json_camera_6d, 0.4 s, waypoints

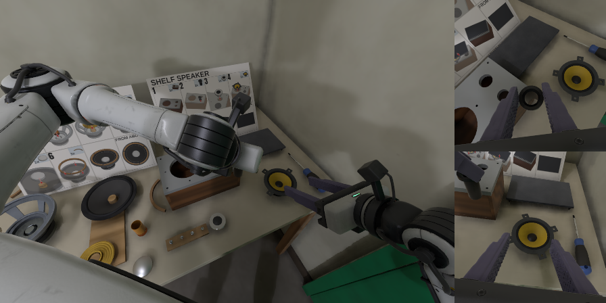R 197 93 466, -28 -7 96, 93 -27 26, 68. L 33 18 476, 23 12 97, 93 26 -25, 40. Base. Head 18 46. Camera 538, 0 -70 -72
{"right": {"position": [0.197, 0.093, 0.466], "rotation": [-0.242, -0.961, -0.137, 0.928, -0.270, 0.258], "gripper": 0.068}, "left": {"position": [0.033, 0.018, 0.476], "rotation": [0.286, -0.957, 0.048, 0.931, 0.265, -0.253], "gripper": 0.040}, "base": [0.000, 0.000, 0.000], "head": [0.318, 0.801]}

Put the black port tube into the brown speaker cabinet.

{"right": {"position": [0.198, 0.093, 0.467], "rotation": [-0.242, -0.961, -0.135, 0.928, -0.270, 0.256], "gripper": 0.068}, "left": {"position": [-0.009, -0.026, 0.493], "rotation": [0.414, -0.910, 0.006, 0.846, 0.383, -0.371], "gripper": 0.030}, "base": [0.000, 0.000, 0.000], "head": [0.317, 0.801]}
